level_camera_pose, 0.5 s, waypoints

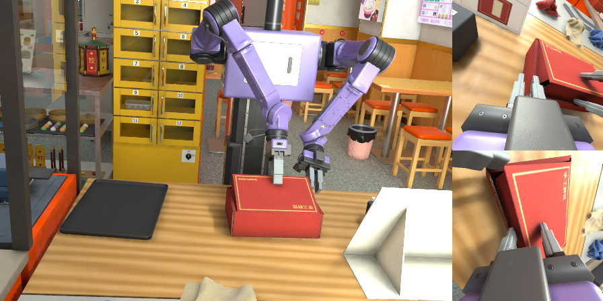R 194 533 1318, 4 90 -43, 8 -43 -90, 49. L 321 556 1342, -6 52 -85, -96 -25 -9, 16. Base. Camera 650, 3 32 95, 100 -8 0
R548633579504590457508457410049 L580639586494552415404475491016 B500500500

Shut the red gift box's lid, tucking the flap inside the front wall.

R548641581501599483509483402072 L594627587494553415408464484046
